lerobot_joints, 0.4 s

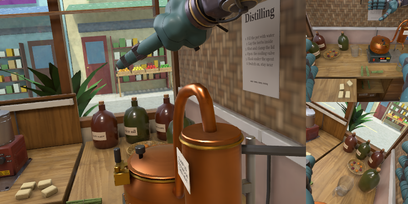R joints -24 -54 -71 115 15 50 -27, 362 -650 571, 93 29 -24, 37 -86 37, 202, tips 0 -119 232, 37 116 235, 0 116 235, -37 116 235. L joints 18 15 -1 109 53 87 -38, 556 109 613, -1 -98 -21, -100 1 0, 202, tips 0 120 232, 37 -117 234, 0 -117 234, -37 -117 234. Torso joints 243. Camera -390 -523 556, 97 -14 -20, -16 -98 -8
{"right_j1.pos": -23.5, "right_j2.pos": -53.9, "right_j3.pos": -71.4, "right_j4.pos": 115.0, "right_j5.pos": 15.4, "right_j6.pos": 49.7, "right_j7.pos": -26.7, "right_grip.pos": 100, "right_thumb_x.pos": 0.0, "right_thumb_y.pos": -119.0, "right_thumb_z.pos": 232.1, "right_index_x.pos": 36.8, "right_index_y.pos": 116.3, "right_index_z.pos": 234.7, "right_middle_x.pos": 0.0, "right_middle_y.pos": 116.3, "right_middle_z.pos": 234.7, "right_ring_x.pos": -36.8, "right_ring_y.pos": 116.3, "right_ring_z.pos": 234.7, "left_j1.pos": 18.4, "left_j2.pos": 15.2, "left_j3.pos": -0.7, "left_j4.pos": 108.7, "left_j5.pos": 53.0, "left_j6.pos": 86.6, "left_j7.pos": -38.2, "left_grip.pos": 100, "left_thumb_x.pos": 0.0, "left_thumb_y.pos": 119.6, "left_thumb_z.pos": 231.8, "left_index_x.pos": 36.8, "left_index_y.pos": -116.9, "left_index_z.pos": 234.5, "left_middle_x.pos": 0.0, "left_middle_y.pos": -116.9, "left_middle_z.pos": 234.5, "left_ring_x.pos": -36.8, "left_ring_y.pos": -116.9, "left_ring_z.pos": 234.5, "t1.pos": 242.9}

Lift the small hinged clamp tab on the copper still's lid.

{"right_j1.pos": -23.6, "right_j2.pos": -53.8, "right_j3.pos": -71.4, "right_j4.pos": 114.9, "right_j5.pos": 15.4, "right_j6.pos": 49.8, "right_j7.pos": -26.6, "right_grip.pos": 60, "right_thumb_x.pos": 0.0, "right_thumb_y.pos": -41.9, "right_thumb_z.pos": 246.9, "right_index_x.pos": 36.9, "right_index_y.pos": 68.5, "right_index_z.pos": 248.4, "right_middle_x.pos": 0.0, "right_middle_y.pos": 68.5, "right_middle_z.pos": 248.4, "right_ring_x.pos": -36.9, "right_ring_y.pos": 68.5, "right_ring_z.pos": 248.4, "left_j1.pos": 18.4, "left_j2.pos": 15.2, "left_j3.pos": -0.7, "left_j4.pos": 108.7, "left_j5.pos": 53.0, "left_j6.pos": 86.6, "left_j7.pos": -38.1, "left_grip.pos": 100, "left_thumb_x.pos": 0.0, "left_thumb_y.pos": 119.6, "left_thumb_z.pos": 231.8, "left_index_x.pos": 36.8, "left_index_y.pos": -116.9, "left_index_z.pos": 234.5, "left_middle_x.pos": 0.0, "left_middle_y.pos": -116.9, "left_middle_z.pos": 234.5, "left_ring_x.pos": -36.8, "left_ring_y.pos": -116.9, "left_ring_z.pos": 234.5, "t1.pos": 242.9}
